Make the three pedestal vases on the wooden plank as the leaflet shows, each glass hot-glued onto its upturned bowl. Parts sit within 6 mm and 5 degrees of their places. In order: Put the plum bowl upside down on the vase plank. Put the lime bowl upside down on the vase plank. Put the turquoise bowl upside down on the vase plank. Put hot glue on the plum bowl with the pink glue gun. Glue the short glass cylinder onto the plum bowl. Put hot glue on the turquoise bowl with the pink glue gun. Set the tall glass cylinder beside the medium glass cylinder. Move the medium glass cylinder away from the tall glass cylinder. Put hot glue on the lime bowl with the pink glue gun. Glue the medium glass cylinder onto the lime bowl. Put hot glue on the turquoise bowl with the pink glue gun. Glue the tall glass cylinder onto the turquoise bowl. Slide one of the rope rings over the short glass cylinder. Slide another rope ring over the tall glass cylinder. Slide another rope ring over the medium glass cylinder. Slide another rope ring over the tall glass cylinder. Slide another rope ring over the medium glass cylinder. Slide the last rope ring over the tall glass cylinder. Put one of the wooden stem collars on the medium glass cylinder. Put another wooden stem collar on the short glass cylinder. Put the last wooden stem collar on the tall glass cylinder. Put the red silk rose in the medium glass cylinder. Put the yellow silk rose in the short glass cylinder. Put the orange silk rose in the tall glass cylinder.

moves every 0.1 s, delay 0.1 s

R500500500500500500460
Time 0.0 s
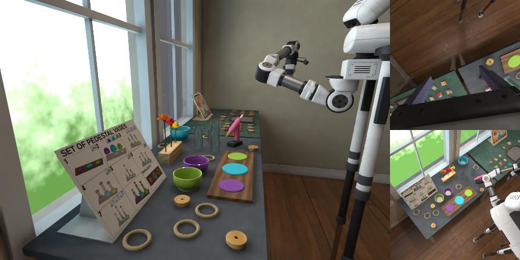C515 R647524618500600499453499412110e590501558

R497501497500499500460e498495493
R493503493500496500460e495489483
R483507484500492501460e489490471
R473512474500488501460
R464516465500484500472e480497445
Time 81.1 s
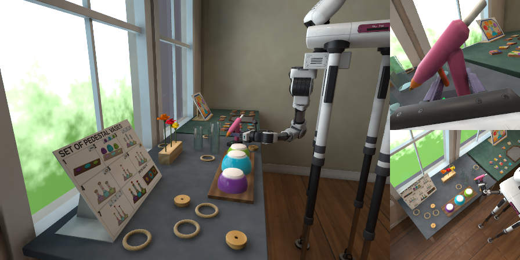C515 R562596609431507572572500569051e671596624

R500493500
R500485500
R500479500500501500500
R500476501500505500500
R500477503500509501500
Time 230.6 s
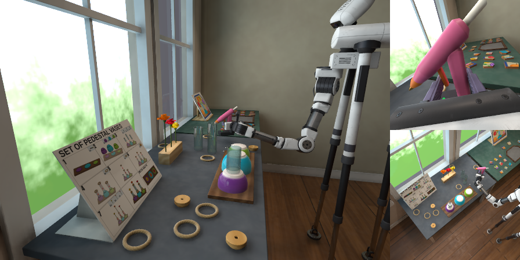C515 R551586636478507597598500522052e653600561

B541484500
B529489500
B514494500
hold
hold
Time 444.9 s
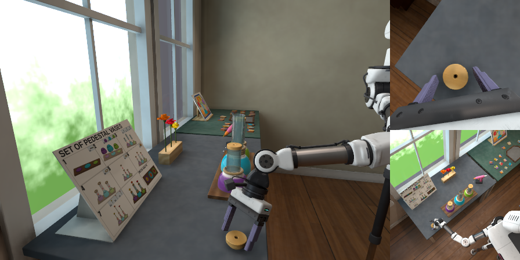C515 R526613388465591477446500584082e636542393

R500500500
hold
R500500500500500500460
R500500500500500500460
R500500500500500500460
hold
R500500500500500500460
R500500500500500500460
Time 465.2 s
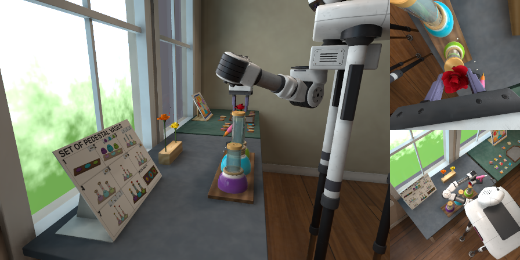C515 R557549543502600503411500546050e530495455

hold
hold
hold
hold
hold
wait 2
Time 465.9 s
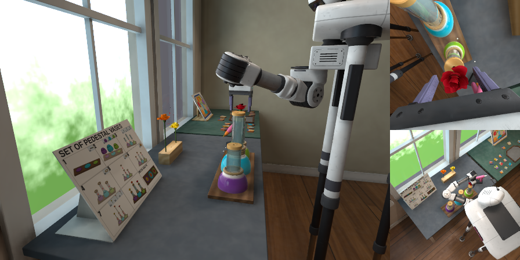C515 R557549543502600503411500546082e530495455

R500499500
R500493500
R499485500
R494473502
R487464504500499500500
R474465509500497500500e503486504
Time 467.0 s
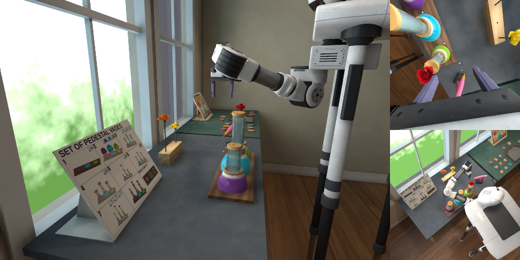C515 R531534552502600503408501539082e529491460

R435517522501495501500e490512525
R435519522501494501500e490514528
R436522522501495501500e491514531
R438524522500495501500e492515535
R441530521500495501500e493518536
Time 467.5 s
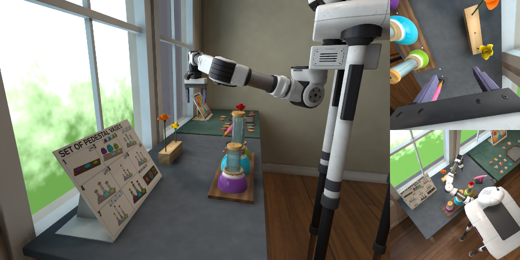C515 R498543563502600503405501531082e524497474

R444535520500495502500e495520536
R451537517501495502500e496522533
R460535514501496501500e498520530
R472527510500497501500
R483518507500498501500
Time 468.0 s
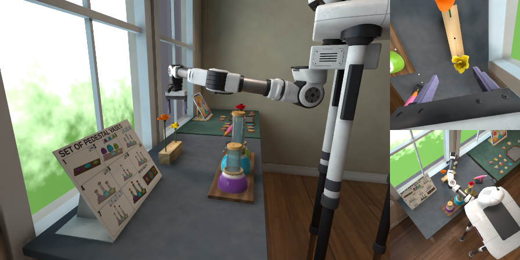C515 R473560571502600503403501523082e522507492

R492509503
hold
hold
hold
hold
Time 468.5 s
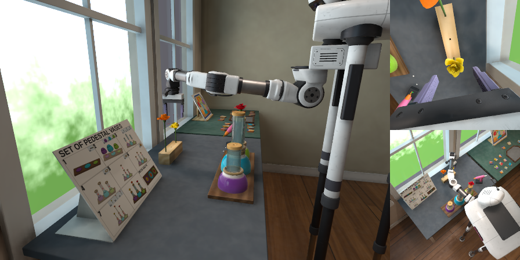C515 R470564572501600503402501522082e522510497

R500502501500500501506
R500506501
R500513500
R500519500
R500524501
R500526502
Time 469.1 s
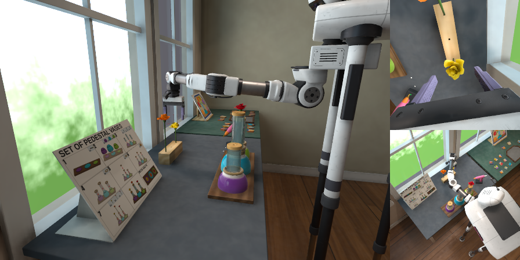C515 R470568572500600503402500522088e521513496

R500524502e500510500
R500521501e500508500
R500515500e500505499
R500510500
hold
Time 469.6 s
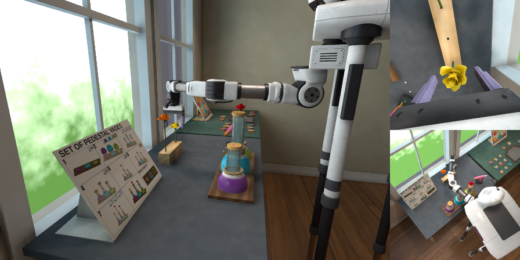C515 R470580573500600503402500522088e521518497

hold
R500500500
hold
R500500500500500500460
R500500500500500500460
R500500500500500500460
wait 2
R500500500500500499460
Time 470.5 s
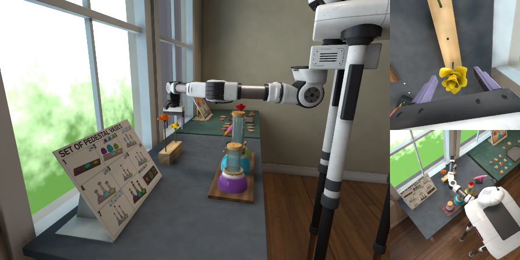C515 R470581573500600503402500522078e521518497

R500500500500500499460
R500500500500500500460
R501500500500500500490
R500500500500500500490
R500499500500500500490
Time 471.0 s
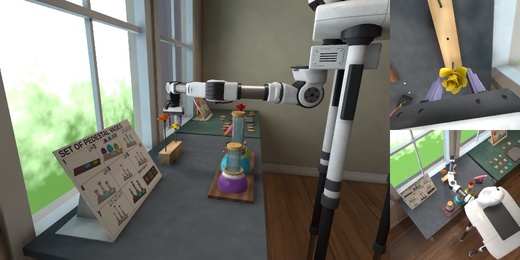C515 R470581573501600503402500522051e521518497

R500495500
R500489500
R501479500
R501469499
R504460493e501479492
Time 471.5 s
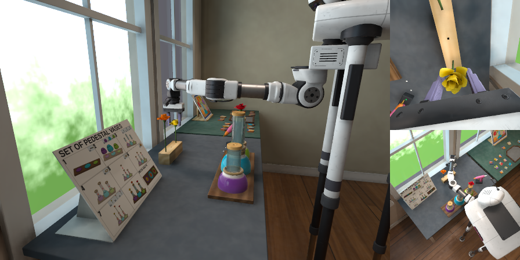C515 R470575573500600503402500522051e521516497

R509456486e501475482
R516455473e501475467
R521457463e503478455
R525459455e506478447
R528460450e510477445
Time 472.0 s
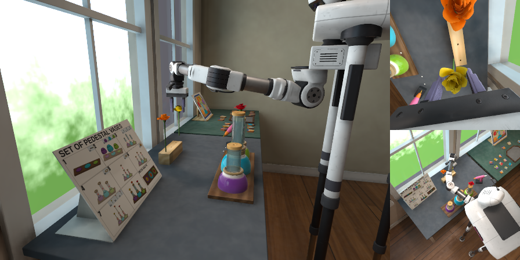C515 R477552561500600504402499522051e522505484

R530462447e514479444
R531464446e518482445
R532470444e521486446
R533477442e525491445
R534484440499500499500e529495444
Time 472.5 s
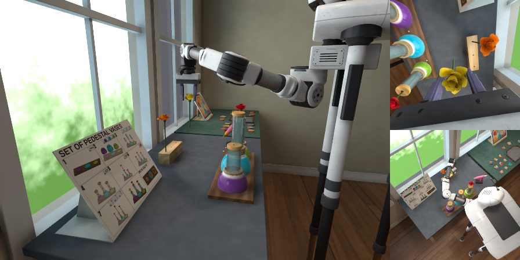C515 R493534533500600504402499522051e530495455

R534489439e534499443
R535492438e538503444
R535493437e544503446
R535495437e555493449
R535496437e559496453
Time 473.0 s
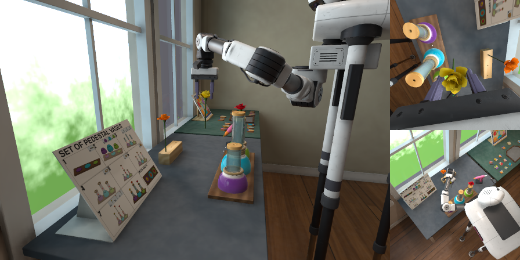C515 R511529502500600504402499522051e549494426

R535498437e566494458
R535500438e568499463
R532502444e563505470
R527504452500500499500e559502479
R519505465e545498488
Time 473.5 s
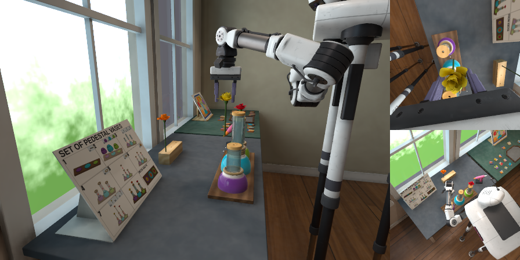C515 R529528471500600504402499522051e583493405

R512504478e527501494
R505503490
R501501497
hold
hold
hold
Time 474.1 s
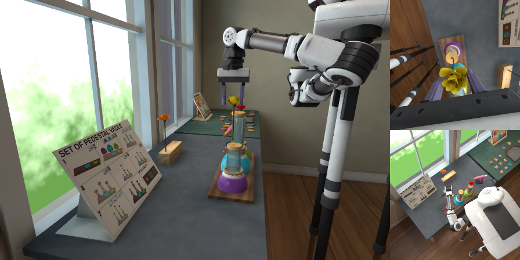C515 R533529464501600504402500522051e596494401

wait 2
R501501500499500500500
R502502500
R504504501498500501500
R505506501497500502500
R504508501
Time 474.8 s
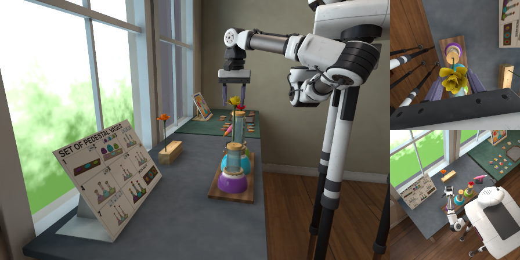C515 R534531464500600501402500522051e596494401

R503509501
R502510501499500500500
R501512500
R500516500e501504498
R500521500e502507497
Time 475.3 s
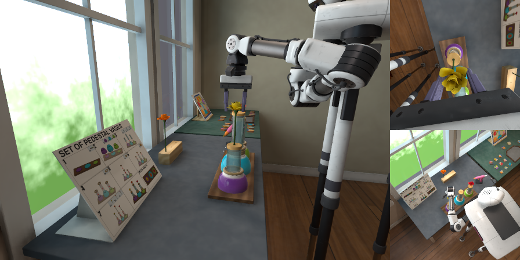C515 R535536464499600499402499522051e597495401

R499528500e501512496
R500534500e500517496
R500535500e500517496
R500532499e500515497
R500525499e501512497
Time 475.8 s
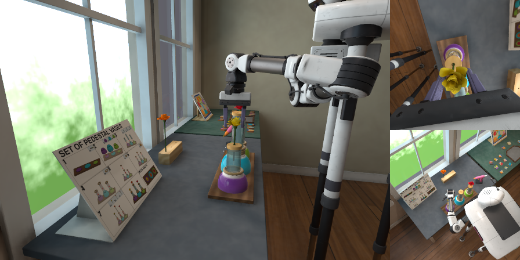C515 R535552464499600499402499522051e597502399

R500518500e501507498
R500510500e500505499
R500505500e499503500
hold
hold
R500502500500500500531
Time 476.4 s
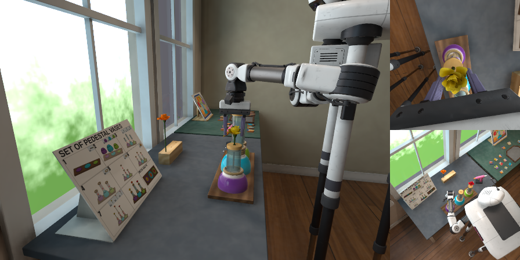C515 R536559464499600499402499522051e597506398

hold
hold
hold
hold
hold
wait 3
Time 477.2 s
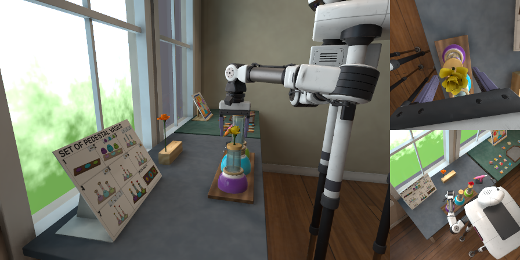C515 R536559464499600499402499522082e597506398

hold
R499496500
R500489500
R497479503
R493468507e489482506
R483463516e475475511
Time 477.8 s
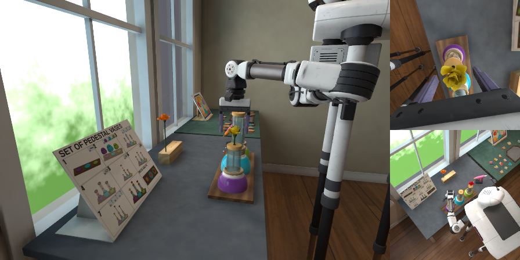C515 R535555464499600499402499522082e597504399

R472465526e460474517
R462474537e447476524
R454485544501499500500e441481530
R450493547502495501500e441486535
R448498548502491502500e445490538
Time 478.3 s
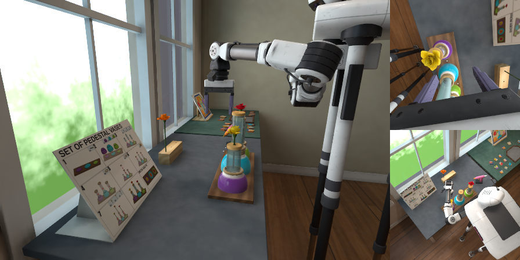C515 R519539479499600499402500521082e575492409

R448500548503486502500e450493540
R447500549505481502500e454496541
R447501549506478502500e456503542
R447503549506477502500e456516542
R447506549506476502500
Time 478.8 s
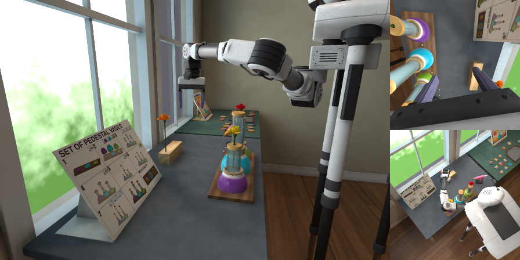C515 R492539504497600505400498494082e548489430

R447508549506476502500
R450509546506477501500e472509547
R456508541506480501500e477508545
R465507531505484501500e483508536
R476505521503489501500e490507524
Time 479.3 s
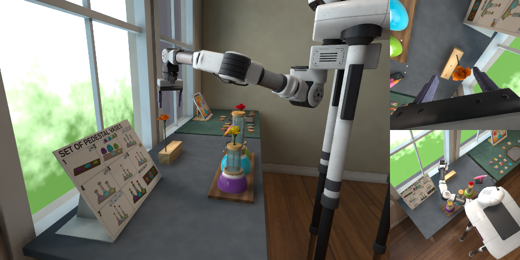C515 R466542528493599512410499456082e530495454

R486503511502494501500e495503513
hold
hold
hold
hold
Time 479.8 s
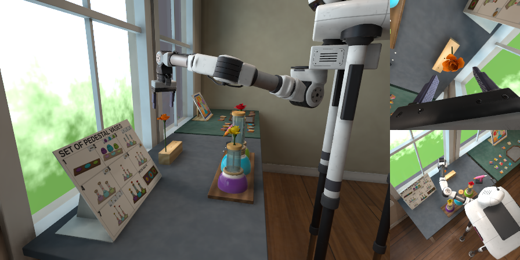C515 R459544534491599515415500447082e527497461

hold
R500504500500500500506
R500508501
R501514502
R501519502
R501524501
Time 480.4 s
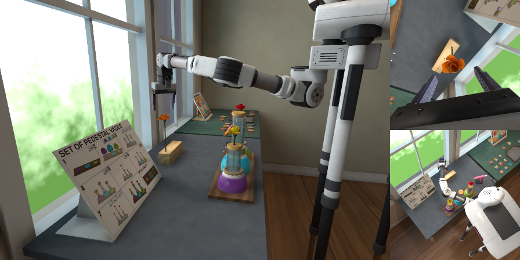C515 R459547535491598515415500447088e527499461

R501526501e499511496
R500525500e499509497
R500521500e499507498
R500514500
R500509500
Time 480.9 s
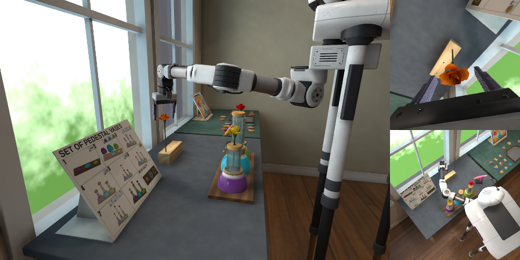C515 R460559535491598515415500447088e526504459

R500504500
hold
R500500500
hold
R500500500500499500460
R500500500500499500460
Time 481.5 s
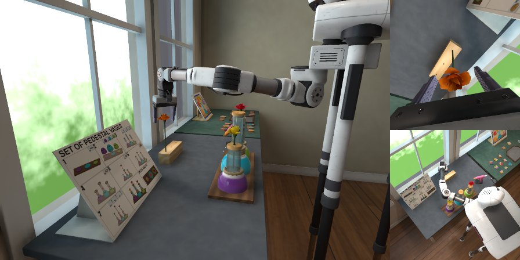C515 R460561535491598515415500447088e526505459

R500500500500500500460
hold
R500500500500500500460
R500500500500500500490
R500499500500500500490
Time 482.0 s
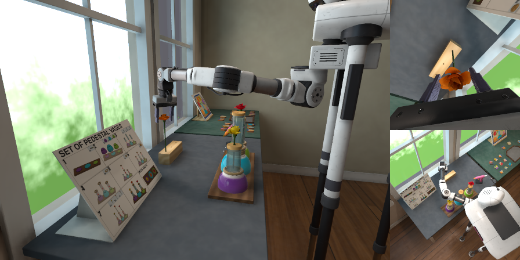C515 R460561535491598515416500446065e526505459

R500496500500500500490
R500491500
R500483500
R500475500
R501467501e503483504
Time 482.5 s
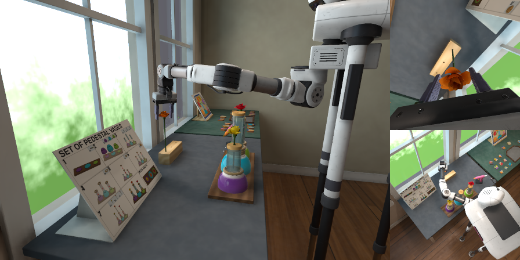C515 R460556535491598515416500446064e526504459

R501462501e503480506
R502462502500499500500e503481507
R501466503e502484508
R501475504500499500500
R501484503
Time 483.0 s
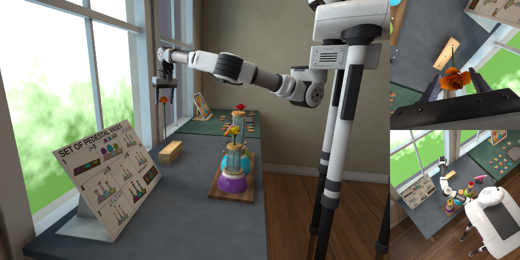C515 R460538536490598515416500445064e528495462

R501492502500499500500
hold
hold
hold
B498502500
B492509500
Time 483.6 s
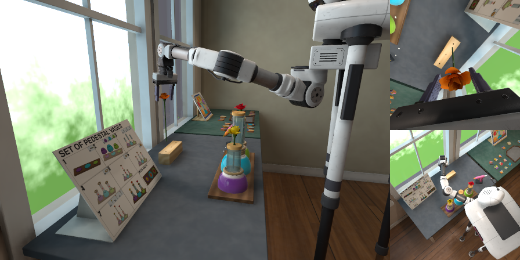C515 R460535536490598515417500444064e528493463

B484519500
B477528501
B473534501
B471535501
B473533500
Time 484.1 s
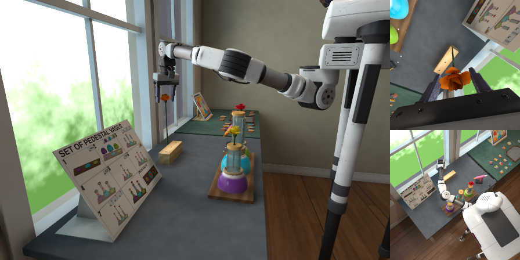C515 R464535520490598515417500444064e531493450

B478526500
B486518500
hold
hold
hold
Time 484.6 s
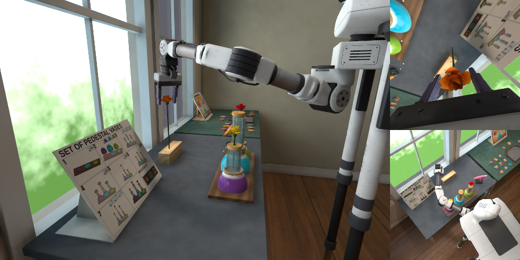C515 R467535507490598515417500444064e535493435

hold
hold
hold
hold
hold
hold
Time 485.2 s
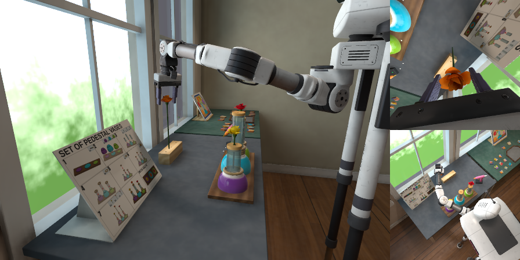C515 R467535508490598515417500444064e535493435

R504495500
R510488500
R520475499
R529465497500501500500
R536455496
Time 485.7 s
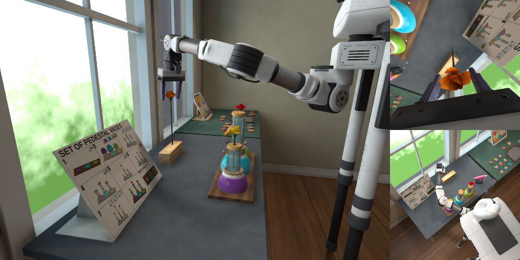C515 R473528508490598515417500444064e536490433

R541450494e512483487
R543448493499501499500e513481489
R544450492e517477488
R549456493500501499500e519476486
R554463492e520480483
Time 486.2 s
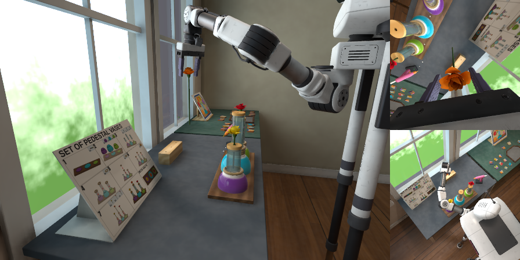C515 R494502505490598514416499445064e544480426

R559471491500501499500e517488481
R562476492e511498483
R564479493
R563481494
R558485496499501499500e515488490
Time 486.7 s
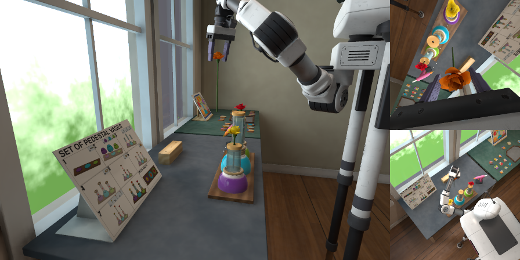C515 R525488501490598515416499446064e552474417

R550491498e513489492
R536497499
R522501500
R510502500
hold
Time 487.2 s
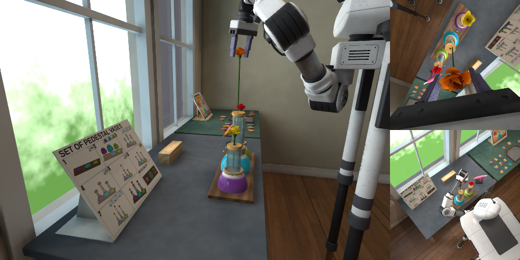C515 R544485501490598514416499446064e558470413

hold
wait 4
R501500501
R501501503
R501503505
R501505506
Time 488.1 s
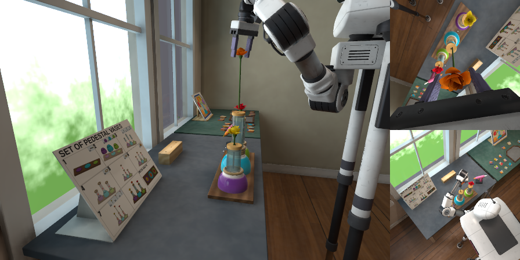C515 R545485501491598515416500446064e557470413

R502507506
R501509505
R500510503
R500512501
R500516499e500506494
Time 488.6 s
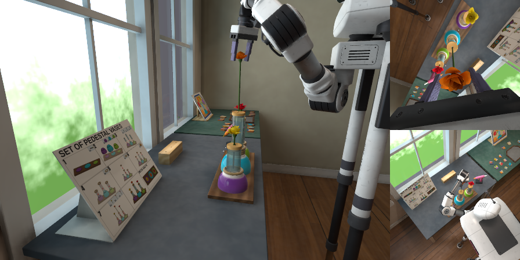C515 R545489504491598515416500446064e556471414

R500521499e500507493
R500528500e498511492
R499536500e495515491
R499542500e495518490
R499544500e495519490
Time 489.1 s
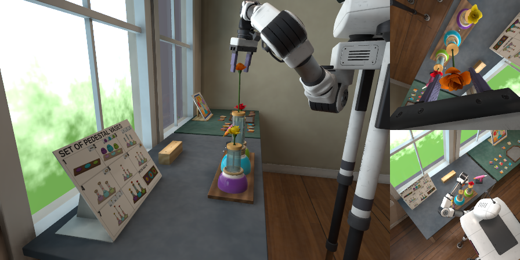C515 R545502504491599514416500446064e555476411

R500545500e495518491
R500545499e495518492
R500541499e496515494
R499535500e496514495
R499526500
